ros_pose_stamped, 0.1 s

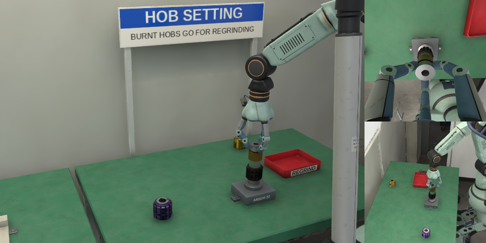R 312 223 181, 0 0 -100, -43 -90 0, 35, tips 0 -25 146, 22 13 146, -23 12 146. Camera -757 784 701, 90 -27 -35, -29 -96 0
pose: {position: {x: 0.3120, y: 0.2234, z: 0.1806}, orientation: {x: -0.975, y: 0.223, z: 0.001, w: 0.000}}
gripper: {position: 0.0346}
thumb: {thumb_x: 0.0000, thumb_y: -0.0248, thumb_z: 0.1458}
index: {index_x: 0.0218, index_y: 0.0129, index_z: 0.1460}
middle: {middle_x: -0.0226, middle_y: 0.0124, middle_z: 0.1460}

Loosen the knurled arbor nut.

pose: {position: {x: 0.3118, y: 0.2238, z: 0.1816}, orientation: {x: -1.000, y: 0.008, z: 0.001, w: 0.000}}
gripper: {position: 0.0199}
thumb: {thumb_x: 0.0000, thumb_y: -0.0088, thumb_z: 0.1389}
index: {index_x: -0.0002, index_y: -0.0011, index_z: 0.1340}
middle: {middle_x: 0.0002, middle_y: 0.0005, middle_z: 0.1344}
